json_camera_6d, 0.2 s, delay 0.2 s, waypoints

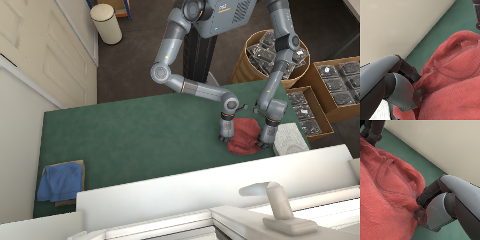R 246 85 1003, -2 38 93, 0 93 -38, 0, tips 18 44 120, 25 60 124, 6 59 125, -13 54 121. L 422 115 988, 0 41 91, 14 -90 41, 0, tips 17 -43 121, 25 -59 124, 6 -58 124, -13 -54 121. Base. Camera 974, 1 -38 -93
{"right": {"position": [0.246, 0.085, 1.003], "rotation": [1.000, 0.008, 0.020, 0.000, 0.927, -0.376], "gripper": 0.000, "thumb": [0.018, 0.044, 0.120], "index": [0.025, 0.060, 0.124], "middle": [0.006, 0.059, 0.125], "ring": [-0.013, 0.054, 0.121]}, "left": {"position": [0.422, 0.115, 0.988], "rotation": [-0.991, -0.124, 0.054, 0.135, -0.902, 0.409], "gripper": 0.000, "thumb": [0.017, -0.043, 0.121], "index": [0.025, -0.059, 0.124], "middle": [0.006, -0.058, 0.124], "ring": [-0.013, -0.054, 0.121]}, "base": [0.000, 0.000, 0.000]}

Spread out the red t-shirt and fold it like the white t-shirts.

{"right": {"position": [0.245, 0.081, 0.994], "rotation": [1.000, 0.011, 0.024, -0.001, 0.929, -0.370], "gripper": 0.000, "thumb": [0.022, 0.069, 0.107], "index": [0.023, 0.038, 0.115], "middle": [0.006, 0.049, 0.120], "ring": [-0.013, 0.054, 0.121]}, "left": {"position": [0.424, 0.108, 0.980], "rotation": [-0.990, -0.127, 0.055, 0.138, -0.902, 0.408], "gripper": 0.000, "thumb": [0.021, -0.070, 0.106], "index": [0.023, -0.040, 0.116], "middle": [0.006, -0.047, 0.119], "ring": [-0.013, -0.053, 0.121]}, "base": [0.000, 0.000, -0.001]}
